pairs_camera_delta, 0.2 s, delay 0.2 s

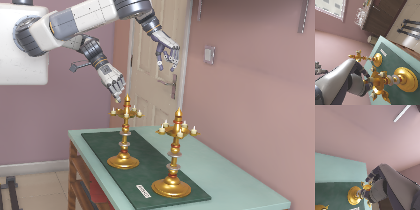R 35 -139 1424, -8 97 24, 99 11 -9, 14, tips 15 26 125, 15 67 126, 6 43 74, -10 40 66, -22 39 59. L -158 -26 1520, 38 82 41, -41 -25 88, 5, tips 15 -33 124, 15 -61 126, 7 -45 65, -10 -42 58, -21 -41 53. Base. Camera 1440, 8 -97 -24

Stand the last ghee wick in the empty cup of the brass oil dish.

R: position x=+0 y=+0 z=+0 grip=-1 thumb thumb_x=+0 thumb_y=+0 thumb_z=+0 index index_x=+0 index_y=+0 index_z=+0 middle middle_x=+0 middle_y=+0 middle_z=-1 ring ring_x=+0 ring_y=+0 ring_z=+0 little little_x=+1 little_y=+0 little_z=-1 | L: position x=+1 y=+16 z=+49 grip=-5 thumb thumb_x=+0 thumb_y=-8 thumb_z=-2 index index_x=+1 index_y=+7 index_z=-2 middle middle_x=+0 middle_y=+0 middle_z=+0 ring ring_x=+0 ring_y=+0 ring_z=+0 little little_x=+1 little_y=+0 little_z=+0 | base forward=+0 left=+0 turn_left=+0.0
